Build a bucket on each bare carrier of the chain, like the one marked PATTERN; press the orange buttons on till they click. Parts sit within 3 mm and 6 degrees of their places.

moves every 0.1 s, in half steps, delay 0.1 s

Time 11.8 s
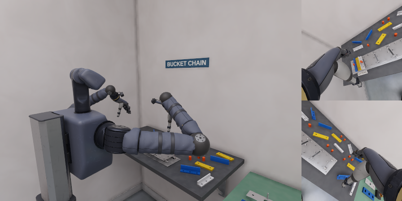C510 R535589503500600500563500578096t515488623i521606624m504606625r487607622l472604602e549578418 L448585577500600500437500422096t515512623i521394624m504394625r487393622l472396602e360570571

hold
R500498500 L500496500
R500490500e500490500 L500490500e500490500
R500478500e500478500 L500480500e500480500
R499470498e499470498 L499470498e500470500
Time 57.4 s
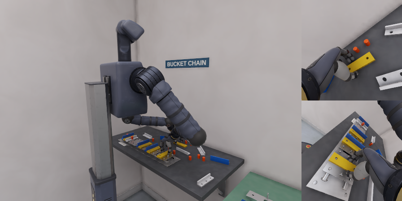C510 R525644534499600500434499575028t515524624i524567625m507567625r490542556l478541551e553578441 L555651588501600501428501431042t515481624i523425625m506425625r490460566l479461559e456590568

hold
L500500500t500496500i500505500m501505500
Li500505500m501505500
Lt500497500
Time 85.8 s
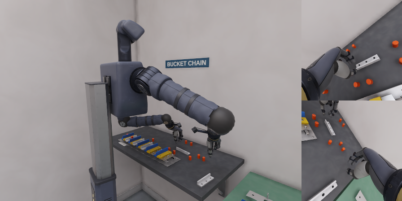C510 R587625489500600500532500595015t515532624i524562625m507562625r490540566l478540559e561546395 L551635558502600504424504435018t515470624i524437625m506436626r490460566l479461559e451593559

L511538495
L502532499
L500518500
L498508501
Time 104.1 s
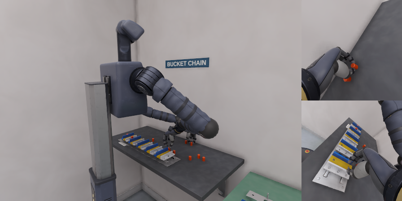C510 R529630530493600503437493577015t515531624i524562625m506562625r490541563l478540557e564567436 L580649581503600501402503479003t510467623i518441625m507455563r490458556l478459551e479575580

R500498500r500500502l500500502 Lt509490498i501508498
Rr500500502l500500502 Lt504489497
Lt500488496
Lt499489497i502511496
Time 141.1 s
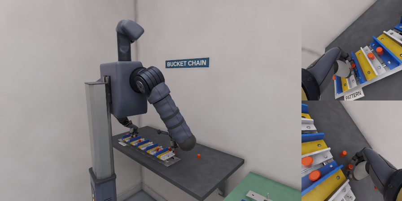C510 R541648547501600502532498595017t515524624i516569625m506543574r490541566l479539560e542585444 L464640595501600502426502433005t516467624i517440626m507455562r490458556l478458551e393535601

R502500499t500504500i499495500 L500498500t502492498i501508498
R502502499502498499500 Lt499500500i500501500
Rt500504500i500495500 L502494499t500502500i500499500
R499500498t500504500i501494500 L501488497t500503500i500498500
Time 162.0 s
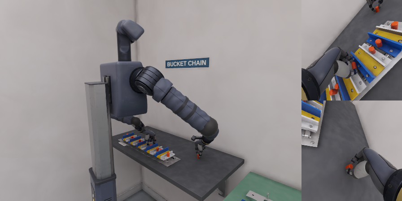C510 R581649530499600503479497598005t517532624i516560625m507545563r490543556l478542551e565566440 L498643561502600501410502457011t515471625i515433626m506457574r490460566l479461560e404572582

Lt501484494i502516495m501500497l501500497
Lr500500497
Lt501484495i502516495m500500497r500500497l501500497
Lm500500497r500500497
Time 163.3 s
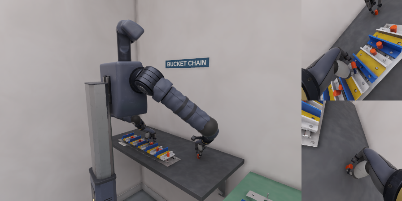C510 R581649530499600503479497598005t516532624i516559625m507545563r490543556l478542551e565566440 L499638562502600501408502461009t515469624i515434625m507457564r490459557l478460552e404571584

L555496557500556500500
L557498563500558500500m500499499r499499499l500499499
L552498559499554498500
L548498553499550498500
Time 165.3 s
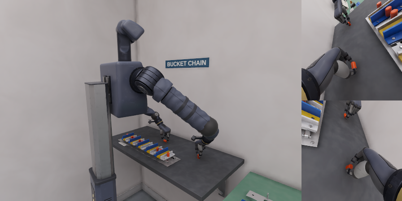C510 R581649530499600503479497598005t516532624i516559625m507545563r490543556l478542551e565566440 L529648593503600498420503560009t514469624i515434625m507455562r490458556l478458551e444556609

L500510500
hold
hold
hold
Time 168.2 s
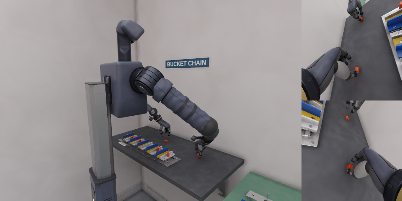C510 R582649530499600502479497598005t516532624i516559625m507545563r490543556l478542551e565566440 L529638594504600505406502534020t515477624i515429625m506456574r490460566l478461559e438549613

L503498505509460499500
L503500505509458499500
L508502505514440500500
L509502506518418503500
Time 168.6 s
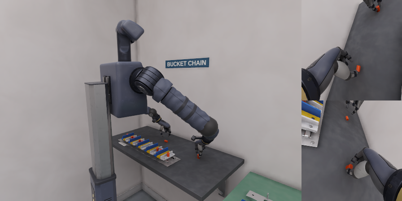C510 R581649530499600502479497598005t516532624i516559625m507545563r490543556l478542551e565566440 L530637595501599512400501503020t515477624i515429625m506456574r490460566l478461559e432560606

L511498510520408506500
L511498510518412510500
L509502506513430509500
L507508503510450508500
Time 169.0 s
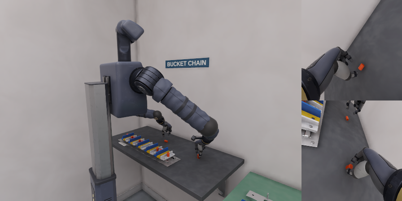C510 R581649530499600503479497598005t516532624i516559625m507545563r490543556l478542551e565566440 L531637598486597521418500443020t515477624i515429625m506456574r490460566l478461559e439577591

L504514502506472506500
L501520502
L500518500501498502500
L499514498
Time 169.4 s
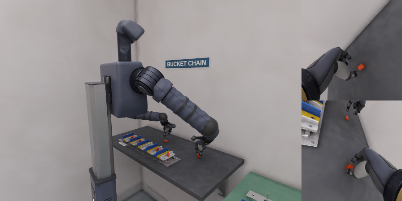C510 R582649530499600503479497598005t516532624i516559625m507545563r490543556l478542551e565566440 L531640599477595520434500425020t515477624i515429625m506456574r490460566l478461559e447582585

hold
L502502499
hold
hold
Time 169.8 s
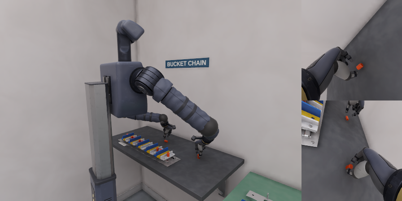C510 R582649530499600503479497598005t516532624i516559625m507545563r490543556l478542551e565566440 L531642598476595521435500424020t515477624i515429625m506456574r490460566l478461559e447583584

L500502500504500502500
L502504499508500509500
L505510497517500520500
L507514496524500527500
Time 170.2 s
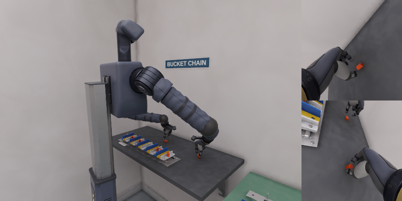C510 R581649530499600502479497598005t516532624i516559625m507545563r490543556l478542551e565566440 L531642598474594523435500424020t515477624i515429625m506456574r490460566l478461559e449583583

L507516493527500531500
L506516494527500531500
L505512497519500523500
L503508498510500512500
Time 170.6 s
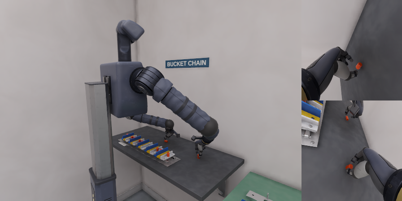C510 R582649530499600503479497598005t516532624i516559625m507545563r490543556l478542551e565566440 L532645598454579540434500424020t515477624i515429625m506456574r490460566l478461559e462585577

L500508500505500504500
L498512501
L500518500500502500500
L499520498
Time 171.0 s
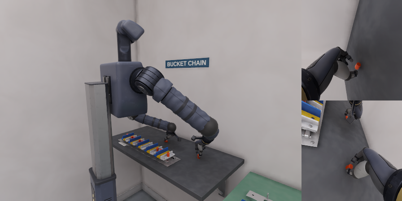C510 R582649530499600503479497598005t516532624i516559625m507545563r490543556l478542551e565566440 L532647598450574544435501424020t515477624i515429625m506456574r490460566l478461559e465585574

L502516499
L500510500t500496500i500503500
L500504500t500495500
Lt500495500i500504500
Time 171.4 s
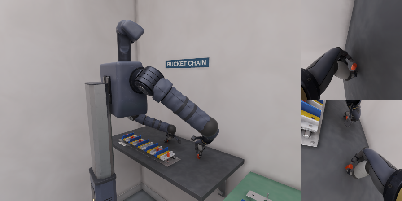C510 R582649530499600503479497598005t516532624i516559625m507545563r490543556l478542551e565566440 L532651598450574544434500425019t515477624i515429625m506456574r490460566l478461559e466585573

Lt500496500i500504500
Lt500496500
Lt500496500i500504500
Lt500496500i500504500
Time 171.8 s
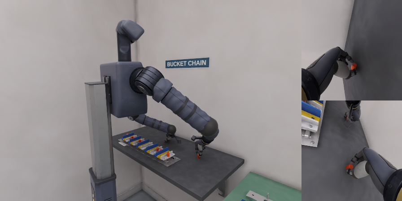C510 R581649530499600503479497598005t516532624i516559625m507545563r490543556l478542551e565566440 L532651598450574544434501425011t515471624i516434625m506456574r490460566l478461559e466585573

Lt500496500i500504500
Lt500496500i500504500
Lt500499500i500501500
Lt500494498i500506498m500500499r500500499l501499499
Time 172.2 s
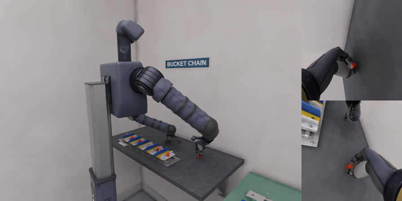C510 R581649530499600503479497598005t516532624i516559625m507545563r490543556l478542551e565566440 L532651598450574544434501425006t515467625i516437626m506456574r490460566l478461559e466585573

Lt501488496i502512496m500500497r500500497l501500497
Lt501485495i502515495
Lm500500497r500500497l501500497
Lt501485495i502515495m500500497r500500497l501499497
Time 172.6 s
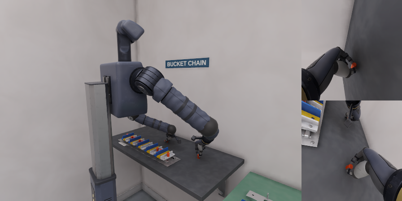C510 R581649530499600503479497598005t516532624i516559625m507545563r490543556l478542551e565566440 L532651598450574544434501425004t515466624i516439625m506456572r490460564l479461557e466585573

Lm500500497
Lm500500497r500500497l500500498
L498498501t501489497i502510497m500500497r500499497l500500498
L498488501498500497500t501494498i501506498m500500497l500500498e494494513
L498474501491500489500m500500497r500499498
L497454502478500476500m500500497l500499499
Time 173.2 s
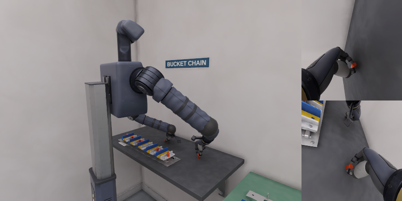C510 R582649530499600503479497598005t516532624i516559625m507545563r490543556l478542551e565566440 L532650598451575544434501425004t515466624i516439625m506456567r490459559l479460553e465585574

L492444505464500462500t500493498r500499499
L489458509450500444500t500492498l500499500
L489480509441500433500t500491498i501508498l500499500
L489494509437500431500t501489497i502510497m500499499r499499499l500499499e377470538
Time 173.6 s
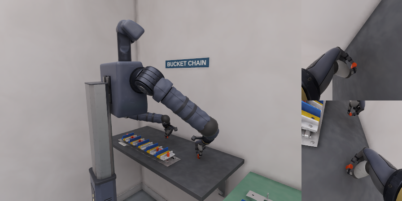C510 R582649530499600503479497598005t516532624i516559625m507545563r490543556l478542551e565566440 L532641598476595522434500425005t515467624i516438625m506456564r490458557l479459552e448583584

L489500509436500429500t501488496i502512496e386464530
L491502508437500431500t501487496i502514496e406464520
L491506508443500437500t501485495i502515495r500499499e434466516
L493508507457498451500e466474517
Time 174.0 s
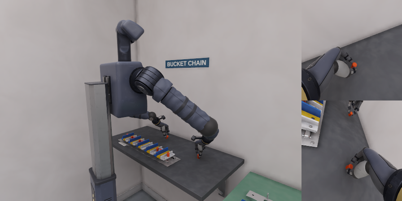C510 R581649530499600502479497598005t516532624i516559625m507545563r490543556l478542551e565566440 L532640598527593475434499425004t515466624i516438625m506455563r490457557l478458551e424576590

L495512508472498468500
L498520504485498484500t501488496i502512496
L499524503t501493498i501508498
L500518500499500498500t501494498i501506498
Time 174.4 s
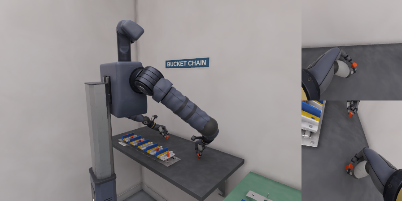C510 R581649530499600502479497598005t516532624i516559625m507545563r490543556l478542551e565566440 L532641599549576457434500425004t515466624i515439625m506455563r490457556l478458551e420572593

L499512498m500500501l500500501
L497514499r500501501
L499518498
L500518500
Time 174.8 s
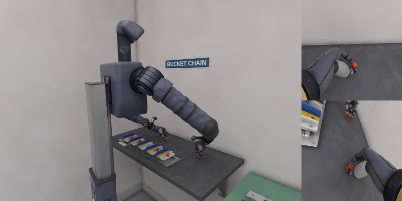C510 R582649530499600503479497598005t516532624i516559625m507545563r490543556l478542551e565566440 L532645599550574456434500425005t515466624i516438625m506455563r490457556l478458551e421572593

L500516500
L500512500
L500510500
L500506500
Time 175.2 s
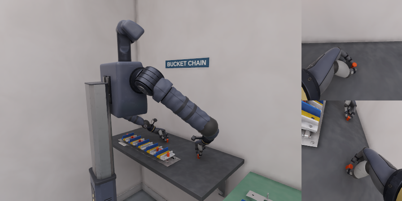C510 R582649530499600503479497598005t516532624i516559625m507545563r490543556l478542551e565566440 L532649599550574456434500425005t515466624i516438625m506455564r490458557l478458552e423573592

hold
hold
hold
Lt501495499i501505499
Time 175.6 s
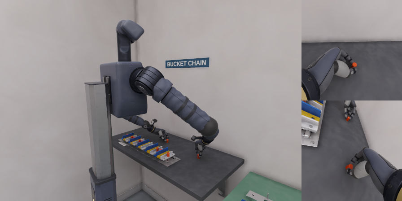C510 R581649530499600503479497598005t516532624i516559625m507545563r490543556l478542551e565566440 L532650599550574456434500425005t515466624i516438625m506455564r490458557l478458552e423574592

L502500499500502500500t500498500i500502500
L502496499t500501500i500499500
L500490500t500502500i500498500
L500480500t500503500i500497500
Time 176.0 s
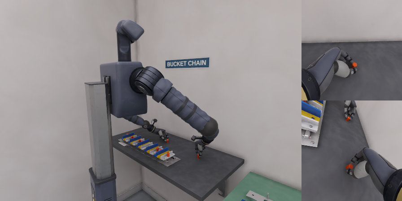C510 R581649530499600503479497598005t516532624i516559625m507545563r490543556l478542551e565566440 L532649598550574455434500425006t515467624i515437625m506455564r490458557l478458552e424573593

L500472500t500504500i500496500
L500470500t500508500i500495500m500502503r500501504l500500502
L500470500i500496500m500501504l501502505
L500474500m500500506l500501503
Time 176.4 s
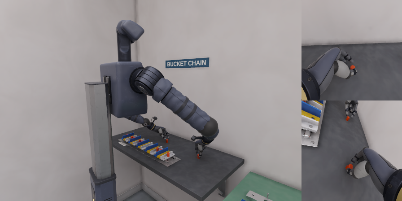C510 R581649530499600503479497598005t516532624i516559625m507545563r490543556l478542551e565566440 L532645598550574455434500425011t515470624i516434625m506455564r490458557l478458552e421572594

L500480500i500498500m500500506r500500502l501503504
Lm500500506r500500502l501501503
Lm500501504l501501503
Li499500500m500500502r500500502
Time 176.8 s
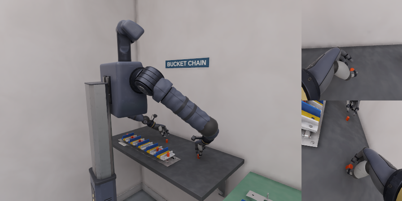C510 R581649530499600503479497598005t516532624i516559625m507545563r490543556l478542551e565566440 L532640599550574455434500425018t515476624i516430625m506456572r490459562l478461557e420570594

Lm500500501r500500502l500500502
R500498500 Lr500500502l500500501
R498490501
R494476502500502500500e512484490 Lr500501501
R480452506500508500500e521470477 Lr500501501
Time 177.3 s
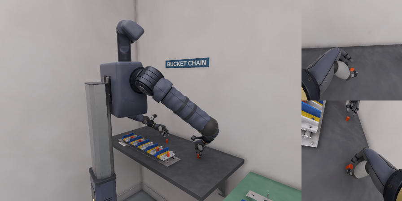C510 R581648530499600503479497598005t516532624i516559625m507545563r490543556l478542551e565566439 L532640599550574455434500425018t515476624i515429625m507457574r490459565l478461560e420570594

R460434511500514500500e518470469
R435436520500522500500e498498471 L499498498
R416448525498530501500e478524481 Li500501500
R402466532498536501500e462548496 L499498498504500502500t500497500i501504500
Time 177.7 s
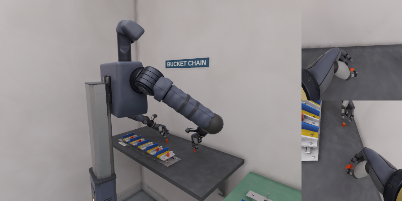C510 R573636533500600503489497599005t516532624i516559625m507545563r490543556l478542551e567562434 L532640598550574455434500425018t515476624i515429625m507457574r490460566l478461560e420570594

R389482538500540500500 L500496500507500507500t500492498i501509498m500500498r500500498l500499498
R381496540500544500500 L503494498516504518500t500499500i500501500m500500501r500500501l501500500
R381498540502546499500 L507490496532508532500t500502500r500500501
R379500541501546497500 L508492495547510544500t500504501r500500501
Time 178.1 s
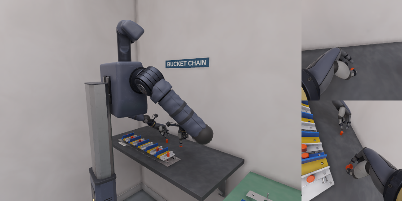C510 R549631540500600502519498598005t516532624i516559625m507545563r490543556l478542551e555576436 L532639598544580460433500426011t515471623i516435624m507457573r490460565l478461558e420571593

R379500541499546498500 L509494492556510550500i500498500
R379500541500546500500e386552570 L509498492550508544500e558520494
R381502540499544498500t501515495i502486495e383536572 L507500496538506533500
R389502538499540498500e394522572 L503508498523504521500
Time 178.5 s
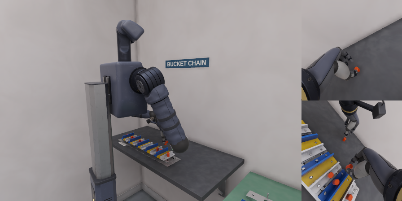C510 R522631549500600502552498586005t516532624i516559625m507545563r490543556l478542551e531590449 L532639598512599491427503432017t515475624i515431625m507457575r490460566l479461559e429576591

R400500533499536498500e432504572 L501516497511502510500
R427502523499526498500e468492561 L499516498
R459506514500516500500e487490539 L500510500
R483518506e503494519
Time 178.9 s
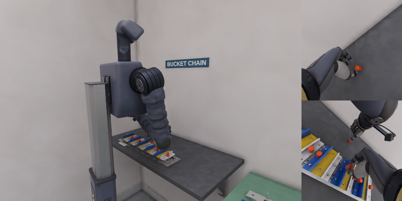C510 R501631556502600501572497569005t516532624i516559625m507545563r490543556l478542551e515592464 L532641598502600503426503433017t515476624i515431625m507457575r490460566l479461559e434578590

R496526500500502500500e517494513
R502524499e519494507
R502516499e508498502 L500500500
R500508500e502500499
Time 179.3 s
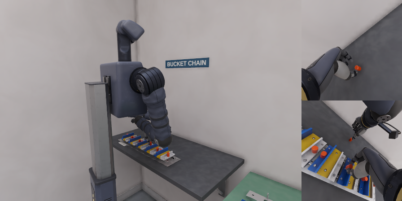C510 R498635557502600502575497566005t516532624i516559625m507545563r490543556l478542551e517591468 L533642598502600502425503433017t515476624i515431625m507457575r490460566l479461559e434578590

hold
hold
hold
R501502497 L500504500
R500506496 L501512502
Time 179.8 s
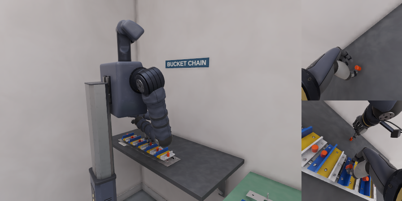C510 R498637557502600501575497566005t516532624i516559625m507545563r490543556l478542551e517591468 L533642598502600502425503433017t515476624i515431625m507457575r490460566l479461559e434578590

R499510498501500502500 L501522502498500501500
R500512500 L500528500
R502512499 L500524500
R502510499 L500516500
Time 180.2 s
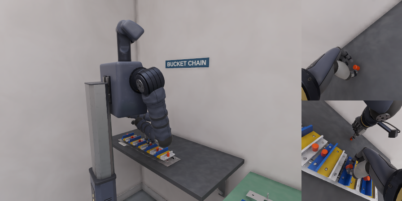C510 R498639557501600502575498566005t516532624i516559625m507545563r490543556l478542551e517591467 L533646598501600502425502433017t515476624i515431625m507457575r490460566l479461559e435579588

R499508498
R497504499
hold
hold
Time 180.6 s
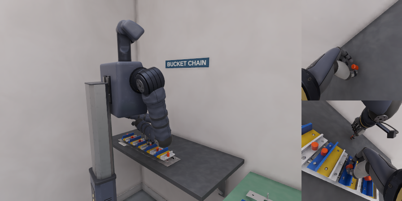C510 R498640556501600502575498566005t516532624i516560625m507545563r490543556l478542551e517591466 L533648598501600502425502433017t515476624i515431625m507457575r490460566l479461559e435580588

hold
R500498500t500507498i501492497 Lt500495500i500504500
R500496500t500499500i500499500 L498502501501498497500
R500492500t500498500i500501500 Lt500495500
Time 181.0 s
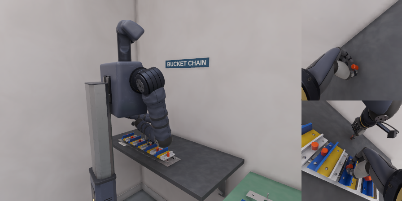C510 R498640556501600502575498566006t516532624i516560625m507545563r490543556l478542551e517591466 L533648598502600502426502433014t515474624i515432625m507457575r490460566l479461559e435580588

R500490500t500497500i500503500 L499500498500500500500t500496500i500504500
R500486500t500497500i500504500 Lt500496500i500504500
R503484501t500494500i500508500m500500502r500499502l500499501 Lt500496500i500504500
R510484505t500495500m500498506r501497503l501497503 Lt500496500i500504500
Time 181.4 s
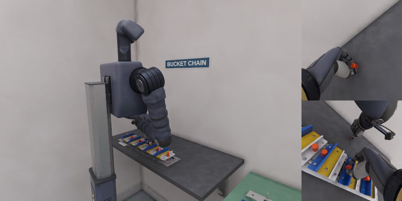C510 R498638557501600502575498567011t515529624i516564625m507545563r490543556l478542551e517591467 L533648598502600502426503433007t515468624i516437625m507457575r490460566l479461559e435580587

R516486511m500500506r500498506l500499504 Lt500498499i500502499
R520492513i499501500m499500506r500499504l501498506e520490513 Lt500493497i501508497m500500498r500500498l500499499
R522498512m499500506r500500503e527488516 Lt501487495i502513495m500500497r500500497l500500497
R515502509499500498500m500499504r500500502l501499504e522490512 Lt501485495i502514495
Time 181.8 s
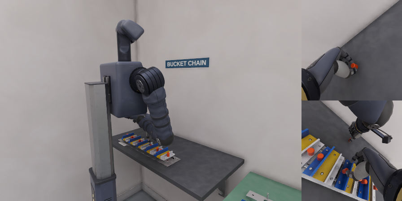C510 R501635558501600502575498566018t515524624i516569625m507545569r490540561l478540555e519590468 L533648598502600502426503433005t515468624i515438625m507456574r490460566l479461559e435580587

R508506505m500499503r500500502e515492509 Li502513496m500500497r500500497l501500497
R502512499r500500502e508496502 Lm500500497r500500497
R498520494r500500502l500500501 Lm500500497l501499498
R499526491500500500500r500500502 Lm500500497r500500497l500500498
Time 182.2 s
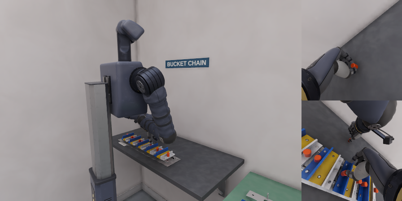C510 R504636560502600502575497567017t515525624i515570626m506543574r490540564l479539559e523588471 L533648598502600502426503433004t515467624i516439625m507456571r490460562l479461556e435580587

R501532490r500500502
R504532491t499497502 Lm500500497r500499497l500500498
Rt499495502
Rt499494503 Lm500500497r500499498l500499498
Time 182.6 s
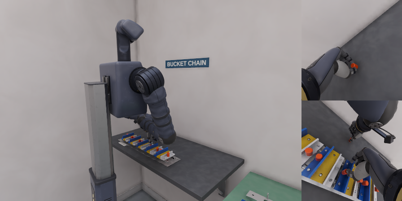C510 R503637559501600503574498567012t515529623i515570626m506543574r490540566l478539559e522588470 L532648598502600502426503433004t515467624i516439625m507456567r490460559l479460553e435580587

Rt499492503
Rt500491503 Lm500500497r499499498l500499499
R507532493
Rt500490502 L503502505
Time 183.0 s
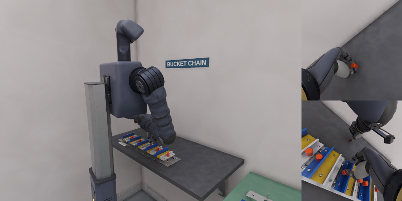C510 R503637559500600503574498567013t515528624i515570626m506543574r490540566l478539559e523589470 L532648598502600502426503433004t515467624i516439625m507456564r490459557l479459552e435580587

Rt500489502 L504502507m500499499r500498499l500499499
Rt499489502 L503502505
Rt499489502
Rt499488502
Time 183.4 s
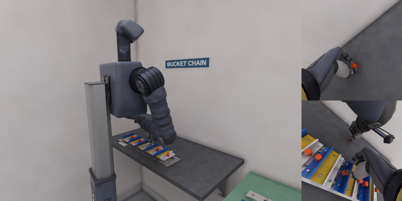C510 R503637559500600503574498567014t515527624i515570626m506543574r490540566l478539559e523589470 L533648598502600502426503433004t515467624i516439625m507455563r490457556l478458551e435580587

hold
R503524493t499488502
R503506501t499487502
R501494502
